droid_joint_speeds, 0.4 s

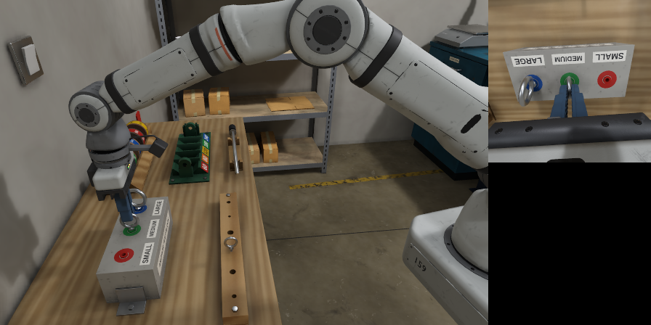R joints 22 51 64 0 65 167, 699 -252 125, 0 0 -100, 14 99 0, 6. Torso joints 532. Base. Camera 588 312 535, -20 -84 -50, -97 25 -4

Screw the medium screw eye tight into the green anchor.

[0.00, 0.00, -0.01, 0.00, 0.00, -0.03, 0.60, 0.000, 0.000, 0.000, 0.000]
